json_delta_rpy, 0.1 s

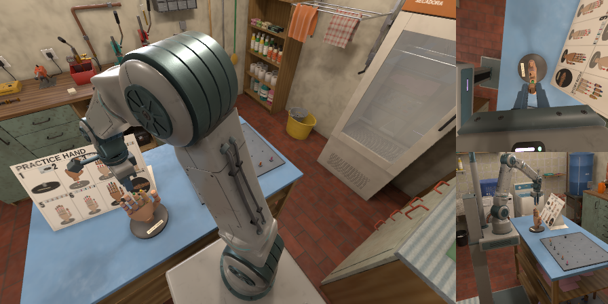R 432 228 272, -3 13 -99, 96 27 0, 16. Base. Camera -8 110 776, 58 -35 -74, -51 -86 0

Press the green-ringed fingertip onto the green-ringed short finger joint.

{"arm": {"position": {"x": 0.3, "y": -0.1, "z": -3.0}, "grip": 0.00}}
